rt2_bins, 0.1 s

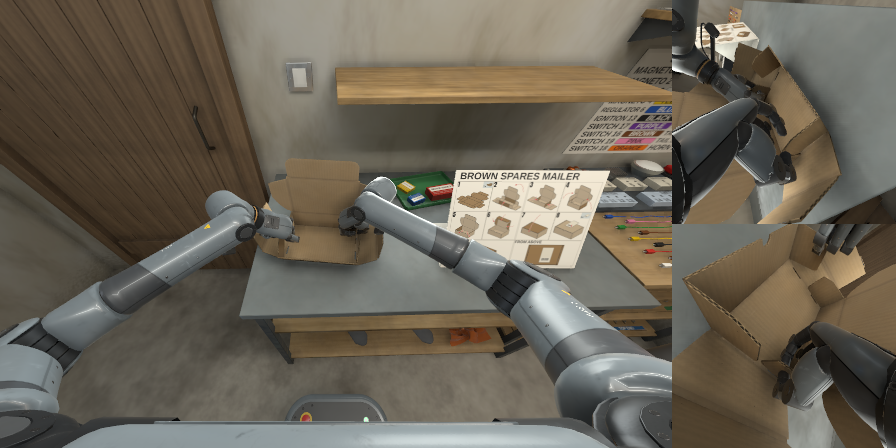R 621 -65 830, 23 -28 -93, 15 96 -25, 0, tips 19 32 106, 24 50 105, 6 45 63, -14 43 57. L 566 171 879, 47 14 -87, -3 99 14, 13, tips 17 -26 107, 26 -67 108, 6 -44 74, -13 -40 67. Base. Head 0 48. Camera 125 0 1423, 67 0 -74, 0 -100 0

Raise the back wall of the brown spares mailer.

0 128 128 128 128 128 128 255 128 128 128 128 128 128 128 128 128 128 128 128 128 128 125 128 128 128 233 127 130 129 128 128 129 128 128 129 128 128 128 128 128 128 128 128
